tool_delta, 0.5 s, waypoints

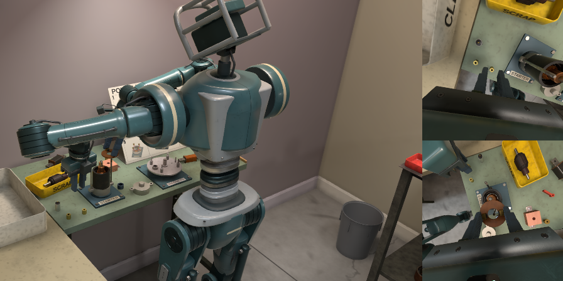R -264 892 1589, -27 94 -22, -63 0 78, 47. L -347 966 1450, -7 99 8, 62 -2 78, 22. Base. Camera 1891, 5 46 89, 99 -11 0

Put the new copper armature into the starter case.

R530499519499500501490 L484450558503489486500 B500500500
